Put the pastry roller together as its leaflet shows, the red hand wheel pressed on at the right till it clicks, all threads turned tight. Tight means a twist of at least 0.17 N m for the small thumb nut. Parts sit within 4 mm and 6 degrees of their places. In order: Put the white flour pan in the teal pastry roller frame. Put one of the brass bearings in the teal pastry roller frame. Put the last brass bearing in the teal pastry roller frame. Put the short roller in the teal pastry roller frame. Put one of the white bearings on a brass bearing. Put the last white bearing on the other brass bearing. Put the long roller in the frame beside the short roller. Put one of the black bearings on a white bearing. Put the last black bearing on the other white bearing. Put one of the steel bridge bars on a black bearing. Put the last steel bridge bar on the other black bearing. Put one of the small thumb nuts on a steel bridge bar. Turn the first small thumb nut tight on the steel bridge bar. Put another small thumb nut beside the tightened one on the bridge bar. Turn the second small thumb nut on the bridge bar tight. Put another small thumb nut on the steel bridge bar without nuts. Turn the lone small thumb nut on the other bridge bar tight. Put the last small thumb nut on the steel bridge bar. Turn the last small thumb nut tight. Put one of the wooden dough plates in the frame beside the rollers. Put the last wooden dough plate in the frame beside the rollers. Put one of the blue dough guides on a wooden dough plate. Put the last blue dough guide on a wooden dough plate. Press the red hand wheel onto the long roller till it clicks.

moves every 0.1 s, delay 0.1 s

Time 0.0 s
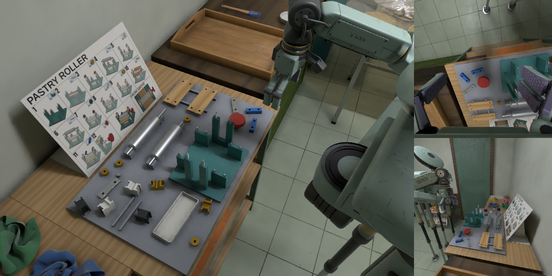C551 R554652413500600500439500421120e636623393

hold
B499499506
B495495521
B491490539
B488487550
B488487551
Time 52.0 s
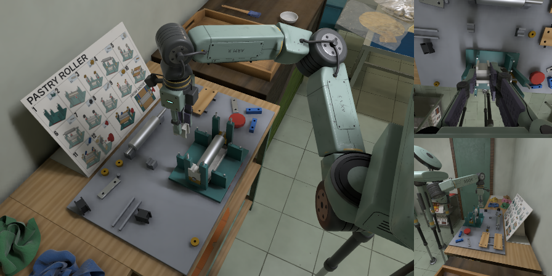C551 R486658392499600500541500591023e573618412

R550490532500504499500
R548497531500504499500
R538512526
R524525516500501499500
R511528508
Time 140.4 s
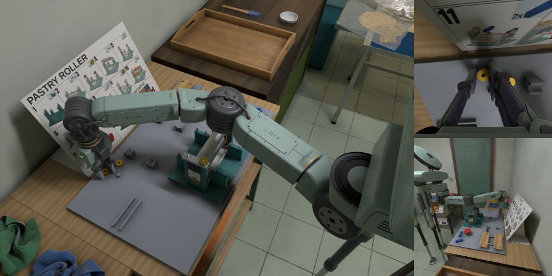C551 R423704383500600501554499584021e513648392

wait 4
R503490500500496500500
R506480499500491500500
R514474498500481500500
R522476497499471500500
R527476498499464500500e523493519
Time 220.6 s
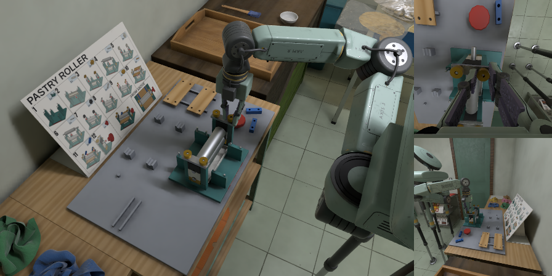C551 R519668407500600500587500451021e608621407

R500501500500557500510e500499500
R500501500500538500506e500499500
R500500500500513500500
R500500500500481500500
R500499500500456500500
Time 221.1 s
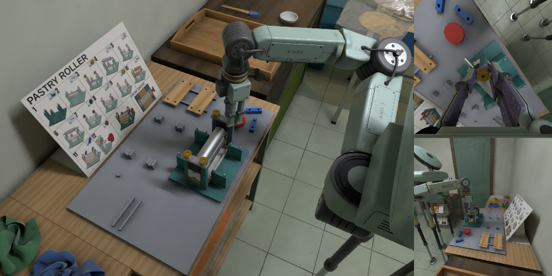C551 R519668407500600500542500409027e608622408

R500500500500444500500
R500500500500441500500e496513506
R500500500500441500500e498504502
R500500499500442500500e499500500
R500501499500441500500e500498499
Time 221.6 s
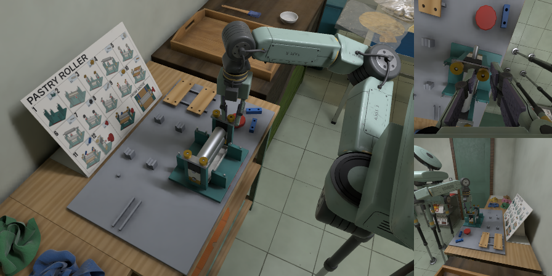C551 R519668407500600500599500487027e607629411

R500501500500441500500e499502501
R500500500500442500500e500499500
R500500500500441500500e500500500
R500500500501442500500e500500500
R500500500500441500500e500500500
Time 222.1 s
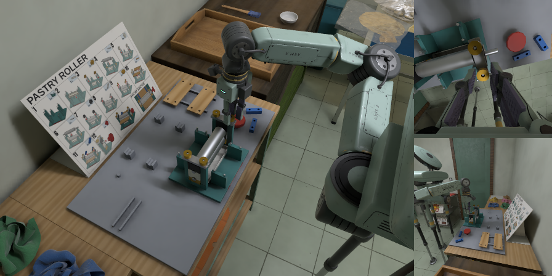C551 R519668407500600500559500580027e606629411

R500500500500442500500e499502501
R500500500500441500500e501499499
R500500500500441500500e500501500
R500500500500442500500e500499500
R500500500500442500500e500500500
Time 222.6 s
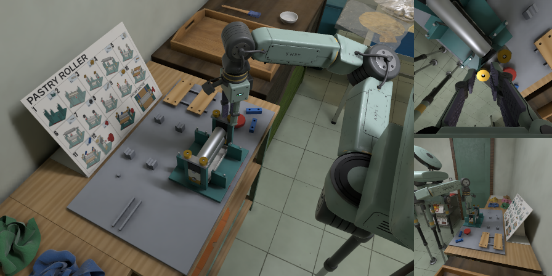C551 R519668407500600500459500591027e606629411

R501500500500441500500e500500500
R500500500500441500500e501496498
R500500500500441500500e500498499
R500500500500442500500e500500500
R500500500500442500500e500499500
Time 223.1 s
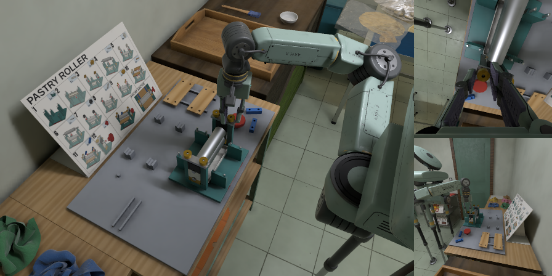C551 R519668407500600500400500509027e606629411

R500500501500442500500e500501501
R500500500500442500500e500498499
R500500500500442500500e499503501
R500500500500446500489
R500500500500466500500
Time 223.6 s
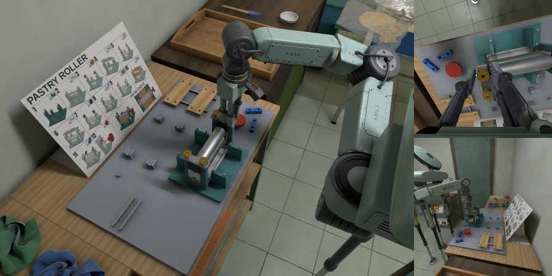C551 R519668407500600500443500418027e606629411

R499500500500486500500
hold
hold
R500500500500501500493
R500500500500500500504
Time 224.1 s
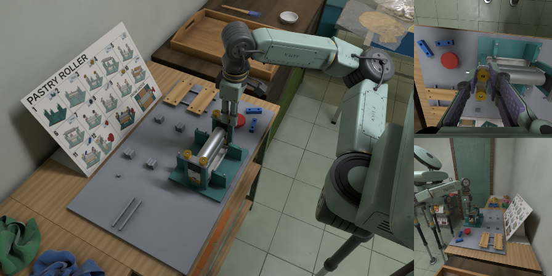C551 R519668407500600500461500408021e605633413

hold
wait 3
R500500500500524500500
R500500500500547500500
R500500500500557500500e507472487
R500500500500557500500
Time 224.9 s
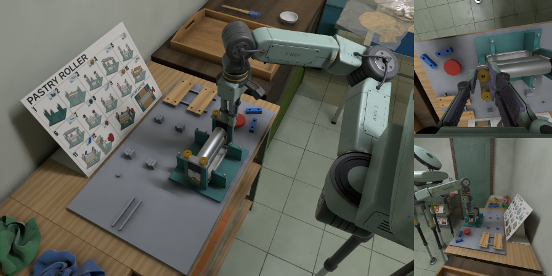C551 R519668407500600500434500425021e606629411

R500500500500557500500e503486493
R500500500500558500500e501494497
R500500500500559500500e500499499
R500500500500558500500e499500500
R500500501500557500500e500498499
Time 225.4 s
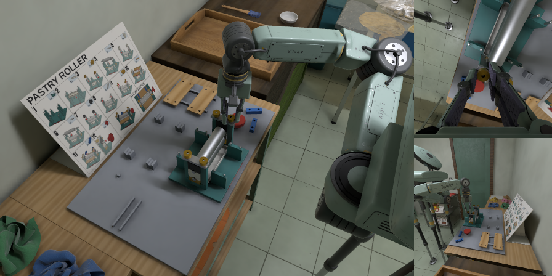C551 R519668407500600500402500520021e608622407

R500500501500558500500e499501501
R500500500500558500500e499504502
R500500500500559500500e499500500
R500500500500559500500e499501501
R501500501500558500500e500500500
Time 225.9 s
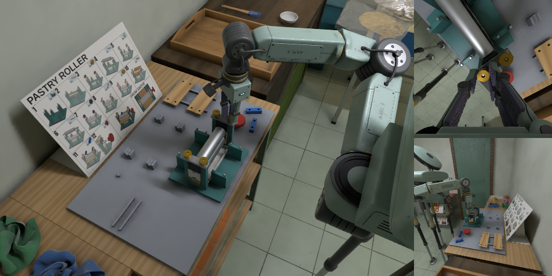C551 R519668407500600500468500595021e608622408

R501500500500557500500e499500500
R501500500500557500500e500500500
R501500500499557500500e500497498
R501500500499558500500e501499499
R501500500500559499500e500498499
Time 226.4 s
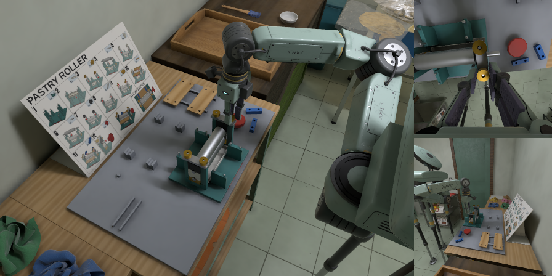C551 R519668407500600500565500576021e608622408

R500500500500559499500e499500501
R501500500500558500500e499504502
R501500500500558500500e500502501
R501500500500558500500e500500500
R501500500500559500500e500500500
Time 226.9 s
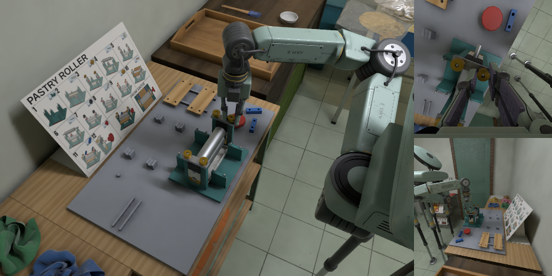C551 R519668407500600500598500480021e608622408

R501500500499558500500e500498499
R500500500499554500510e500496498
R500500500500537500506
R500500500500513500500
R500500500500481500500
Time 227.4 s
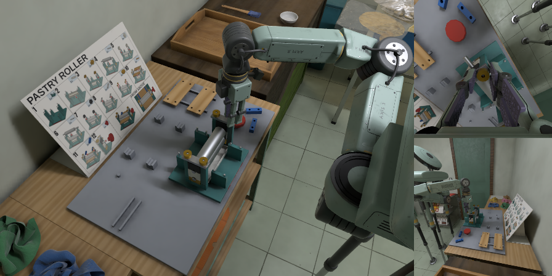C551 R519668407500600500543500410027e608621407

R500500500500456500500e495523512
R500500500500444500500
R500500500500442500500e496515507
R500500500500441500500e497506503
R500500499500442500500e499499500
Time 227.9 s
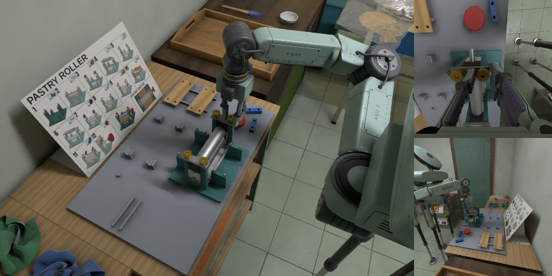C551 R519668407500600500591500459027e607629411

R500500500500442500500e500498499
R500500500501441500500e499500500
R500500500500442500500e500500500
R500500500500442500500e499502501
R500500500500441500500e501498499
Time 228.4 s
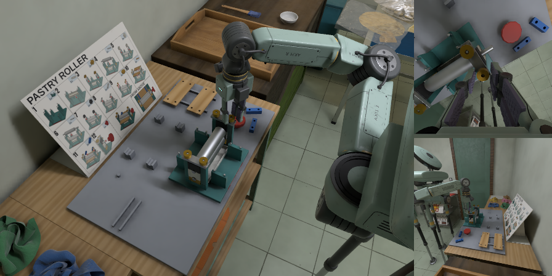C551 R519668407500600500581500559027e606629411

R500500500500441500500e500500500
R500500500500442500500e500500500
R500500500500442500500e500499500
R500500500500440500500e499501501
R500500500500442500500e501498499
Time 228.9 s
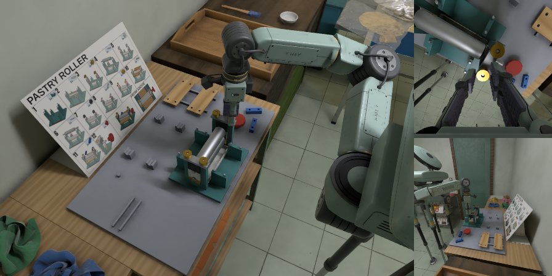C551 R519668407500600500488500599027e606629411

R500500500500442500500e500501500
R500500500500441500500e500500500
R500500500500441500500e500500500
R500500500500441500500e500500500
R500500500500441500500e501498499
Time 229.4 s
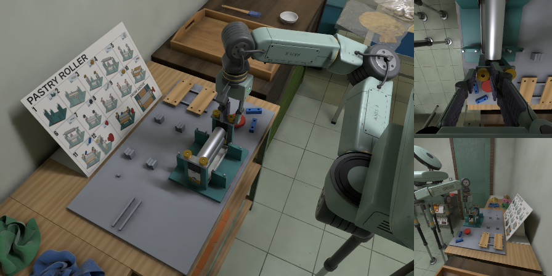C551 R519668407500600500408500538027e606629411

R500500500500441500500e500503501
R500500500500441500500e501500500
R500500500500442500500e501500500
R500500500500442500500e500499500
R500500500500444500489
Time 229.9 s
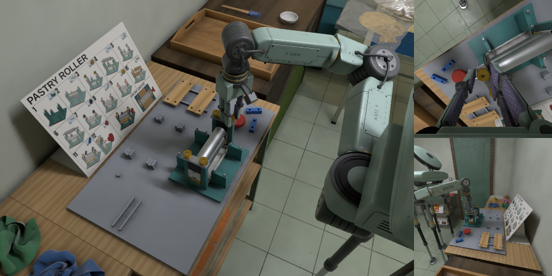C551 R519668407500600500421500439027e606629411

R500500500500465500500
hold
hold
hold
hold
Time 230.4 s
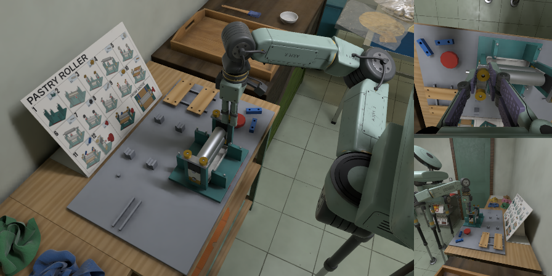C551 R519668407500600500463500407021e606632413

R500500500500500500494
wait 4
R500500500500523500500e504486494
R500500500500547500500
R500500500500558500500
R500500500500558500500
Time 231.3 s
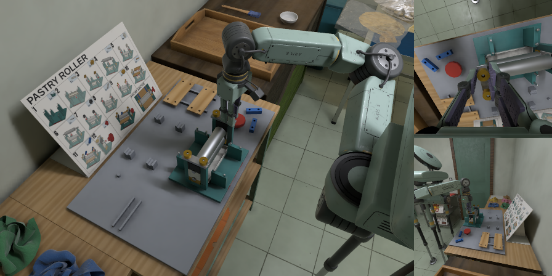C551 R519668407500600500428500431021e607628411

R500500500500558500500e502487493
R500500500500558500500e500498499
R500500500500558500500e500500500
R500500500500559500500e499501501
R500500500500558500500e500501500
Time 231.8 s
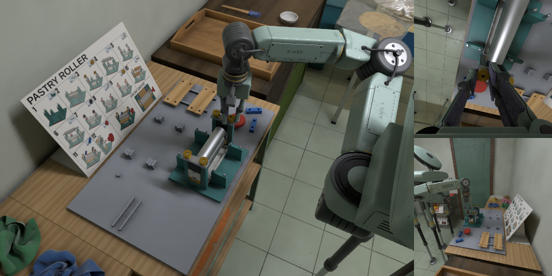C551 R519668407500600500404500528021e608622408

R500500500500558500500e500500500
R500500500500559500500e499502501
R500500500500558500500e500500500
R500500500500558500500e500498499
R500500500500558500500e500500500
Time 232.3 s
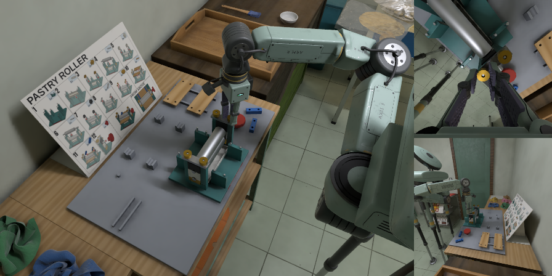C551 R519668407500600500478500597021e608622408

R500500500500558500500e500500500
R500500500500558500500e500502501
R500500500500558500500e501500500
R501500500500558500500e501498499
R501500500500559500500e501500500
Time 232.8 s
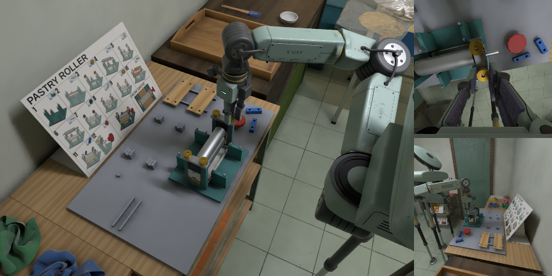C551 R519668407500600500573500568021e608622408

R501500500500558500500e500501500
R501500500500559500500e500501500
R501500500500558500500e500501500
R501500500500558500500e500500500
R501500500500558500500e500502501
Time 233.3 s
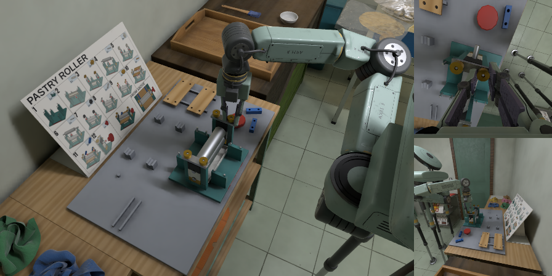C551 R519668407500600500596500470021e608622408

R501500500500559500500e501498499
R501500500500554500510e501499499
R500500500500535500506
R500500500500512500500
R500500500500480500500
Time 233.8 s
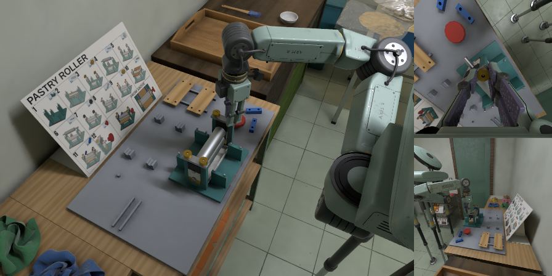C551 R519668407500600500541500409021e608621407

R500500500500456500500e496523512
R500500500500443500500
R500501500500441500500e497513506
R500500500500441500500e500501500
R500500499500441500500e500500500
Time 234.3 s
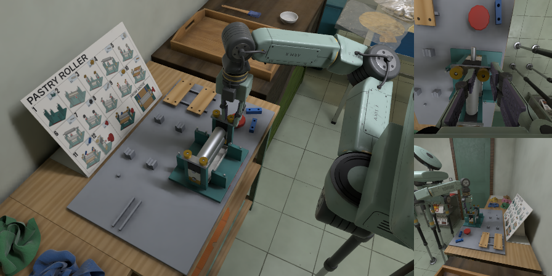C551 R519668407500600500595500470027e607629411

R500500500500441500500e500499500
R500500500500441500500e499502501
R500500500500442500500e500498499
R500500500500441500500e500501500
R500500500500441500500e500500500
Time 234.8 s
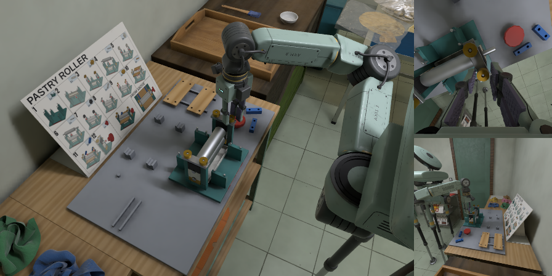C551 R519668407500600500573500569027e606629411

R500500500500441500500e500499500
R500500500500440500500e499501501
R500500500500440500500e501498499
R500500500500441500500e501501500
R500500500500441500500e500500500
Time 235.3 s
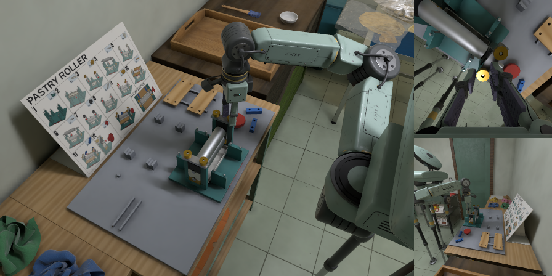C551 R519668407500600500474500597027e606629411

R500500500500442500500e500500500
R500500500500441500500e500500500
R500500500500441500500e502498499
R500500500500442500500e500502501
R500500500500440500500e500500500
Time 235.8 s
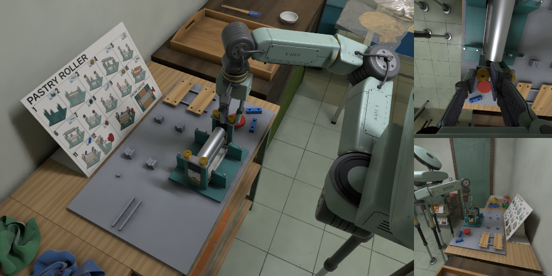C551 R519668407500600500403500526027e606629411

R500500500500440500500e500502501
R500500500500442500500e500500500
R500500500500441500500e501496498
R500500500500442500500e500501500
R500500500500445500489
